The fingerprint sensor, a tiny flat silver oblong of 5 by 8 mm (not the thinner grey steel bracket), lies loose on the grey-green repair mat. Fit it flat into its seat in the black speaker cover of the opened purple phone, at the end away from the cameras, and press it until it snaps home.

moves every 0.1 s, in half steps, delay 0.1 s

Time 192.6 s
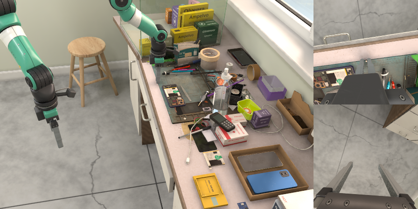C539 R420687437502600500548499412080e391578464 L509707552500600500486500599009e470601540

L498498501
L496498501
L491498502500498500500
L488498501
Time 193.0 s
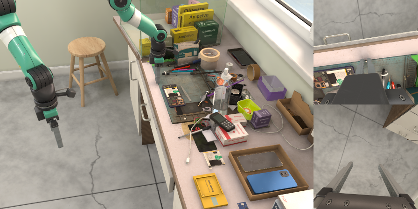C539 R420687437502600500548499412080e391578464 L508707552500600500486501599009e468601540

L487500500
L490500500500498500500
L493500501
hold
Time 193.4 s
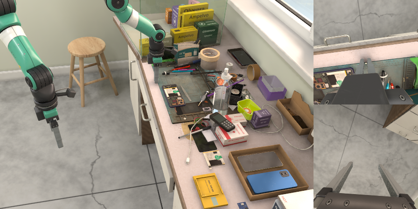C539 R420687437502600500548499412080e391578464 L507707552500600500485501599009e466602539

hold
hold
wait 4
L500500500502500496500
L499500498502498493500
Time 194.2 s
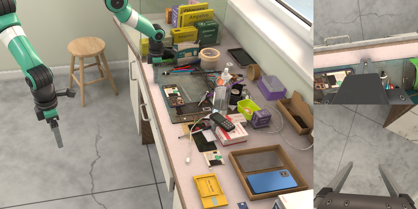C539 R420687437502600500548499412080e391578464 L506707552501600500484500599009e465602539

L499502498501498489500
L499502498503498488500
L500504497501500489500
hold
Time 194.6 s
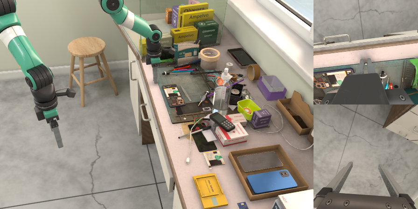C539 R420687437502600500548499412080e391578464 L506707552507600501483500599009e460603538

L502504499
L501504502500500497500
hold
hold
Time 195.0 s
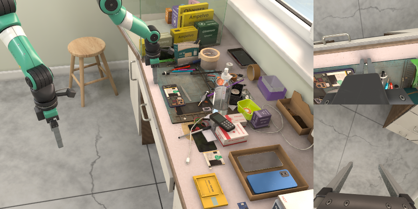C539 R420687437502600500548499412080e391578464 L506708552509600501484500599009e460603538

hold
hold
hold
hold
hold
L500500500
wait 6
L503500500
hold
hold
hold
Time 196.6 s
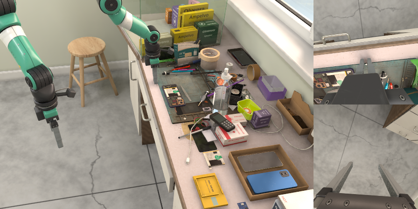C539 R420687437502600500548499412080e391578464 L506708552509600501484500599009e460603538

hold
hold
hold
hold
hold
L500500500
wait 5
L500498500
hold
hold
hold
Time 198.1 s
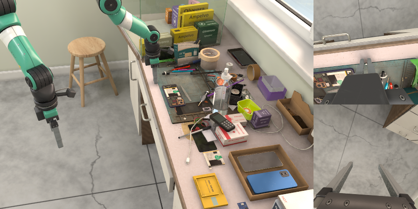C539 R420687437502600500548499412080e391578464 L506708552509600501484500599009e460604537

L500500500500500500497
hold
hold
L500500500500500500497
hold
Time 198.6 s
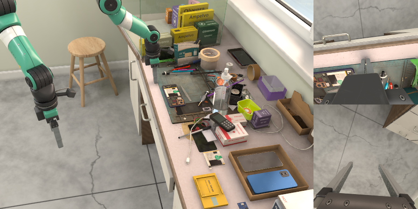C539 R420687437502600500548499412080e391578464 L506708552509600501484500599002e460604537

L500500500500500500504
hold
hold
hold
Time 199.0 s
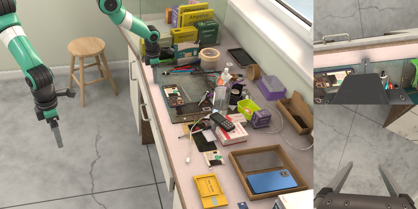C539 R420687437502600500548499412080e391578464 L506708552509600501484500599003e460604537

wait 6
L500498500
L500496500
L500494500
L500494500
L500492500
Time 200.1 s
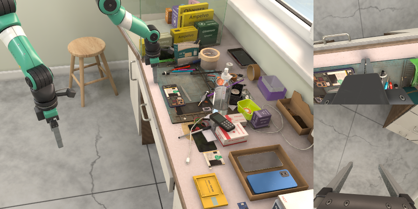C539 R420687437502600500548499412080e391578464 L506707552509600501484500599003e459604537

L500492500
L500494500
hold
hold
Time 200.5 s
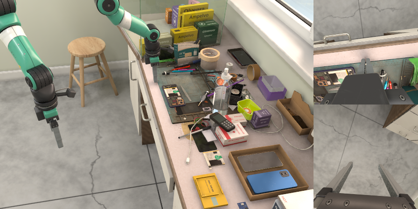C539 R420687437502600500548499412080e391578464 L506706552509600501484500599003e458604537

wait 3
L500500500503526500500
L500500500506554501500
L500500500508590501500
L500500500510616503500
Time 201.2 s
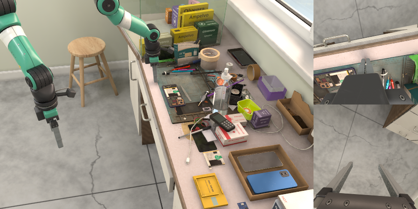C539 R420687437502600500548499412080e391578464 L506706552509600501501499600003e458604537

L500500500511634501500
L500500500512642503500
L500500500512644503500
L500500500512644503500
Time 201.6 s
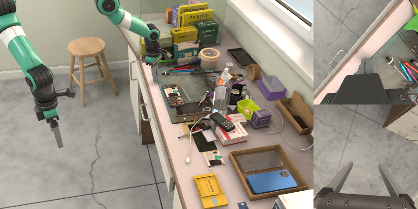C539 R420687437502600500548499412080e391578464 L506706552509600501568493573003e458604537

L500500500512644503500
L500500500511644501500
L500500500511644501500
L500500500512644503500
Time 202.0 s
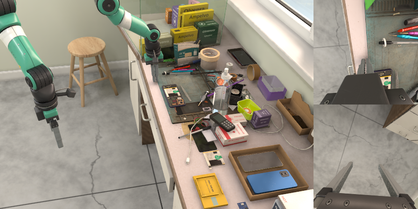C539 R420687437502600500548499412080e391578464 L506706552509600501600491500003e458604537

L500500500512644503500
L500498500512640503500
L504498502510616500500
L507498502510586497500
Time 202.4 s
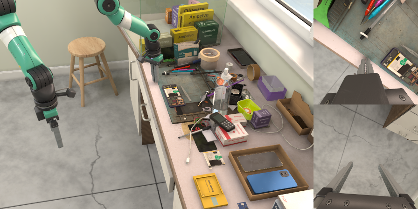C539 R420687437502600500548499412080e391578464 L506706552508600501570495428003e458604537

L512496506511560491500
L518492506513544484500
L526488510514532476500
L534486511517522469500
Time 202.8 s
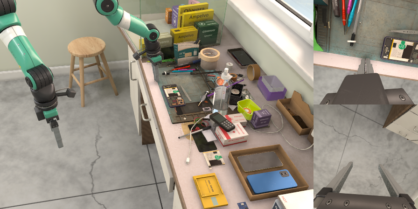C539 R420687437502600500548499412080e391578464 L508705552515599504540498408003e455604536

L538482513517514464500
L541478513516506459500
L540476515517502456500
L538474513515500455500
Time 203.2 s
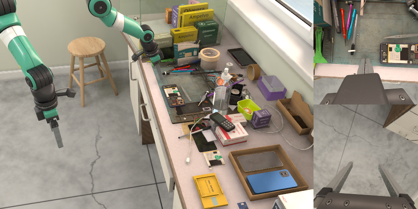C539 R420687437502600500548499412080e391578464 L515702555535593511532499405003e448605534

L535472513515500455500
L531468511515502455500
L526464510515502455500
L522460506515502455500
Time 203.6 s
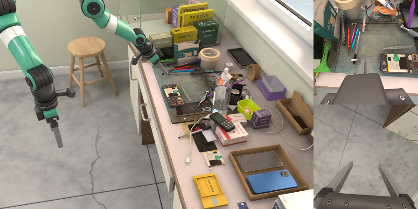C539 R420687437502600500548499412080e391578464 L520698557557580518532499405003e443605532

L518456504515500455500
L512452503515500455500
L507446502515500455500
L501438502515500455500
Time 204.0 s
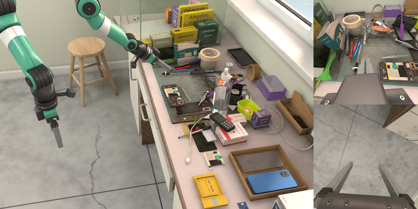C539 R420687437502600500548499412080e391578464 L523690557575562524531499405003e439605531

L496432498515500455500
L491426495515500455500
L485420494515500455500
L478414492515502455500
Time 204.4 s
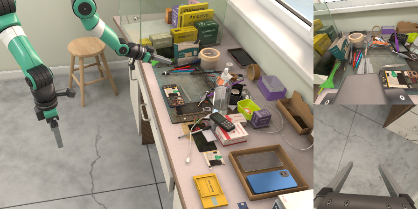C539 R420687437502600500548499412080e391578464 L523679557588539528531500405003e436605530

L471410489515502455500
L466406486515502455500
L462408484514500456500
L459412484512500457500
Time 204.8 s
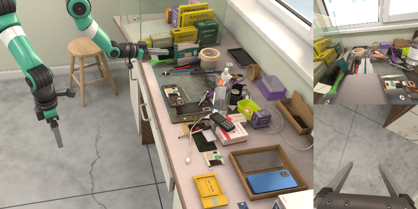C539 R420687437502600500548499412080e391578464 L518665555595514530530500405003e430604528

L460424485512500463500
L465436487509502470500
L473452491508500478500
L482468494506500485500
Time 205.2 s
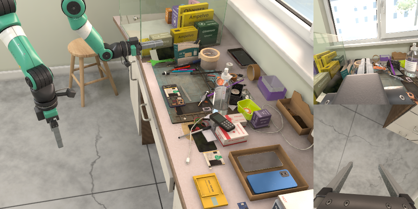C539 R420687437502600500548499412080e391578464 L512653553595493530530500405003e427603528

L489482496
L496492498501500494500
hold
hold
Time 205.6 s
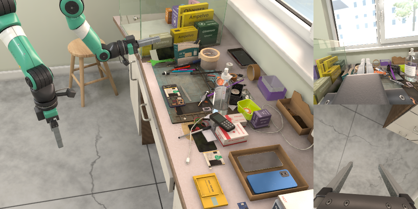C539 R420687437502600500548499412080e391578464 L510650552595488529530500405003e427603529

hold
hold
R500502500e503500498
R500510500e503506498 L500508500e497508490
R500520500e502518499 L500520500e499520488
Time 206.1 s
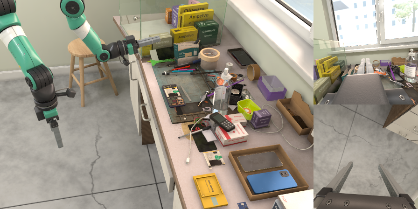C539 R420688437502600500548499412080e391578464 L510650552595487529530500404003e427604528

R500534500e502532499 L500534500e501534492
R500546500e498548501 L500546500e502546496
R500558500e486574514 L500558500500500500500e508554501
R500566500e476592524 L500566500e518558504
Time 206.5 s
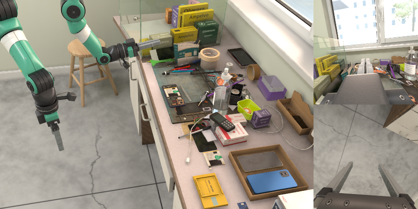C539 R420693437502600500548499412080e391586464 L510656552595487529529500404003e428610528

R500568500e478588520 L500568500e515560503
R500566500e487578513 L500566500e510560503
R502562499e497564502 L500560500e503560500
R502564499e497562502 L500562500e503560500
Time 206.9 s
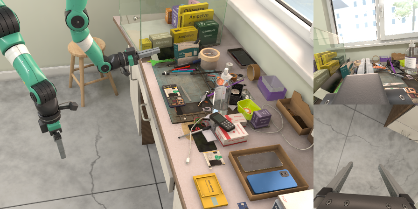C539 R420704438502600499548498412080e388599467 L510667552595487529529500404003e430620528

R502562499e498560501 L500560500e500560500
R502560499e500560500 L500560500e500558500
R502562499e498560501 L500562500e503560500
R502562499e500560500 L500562500e500560500
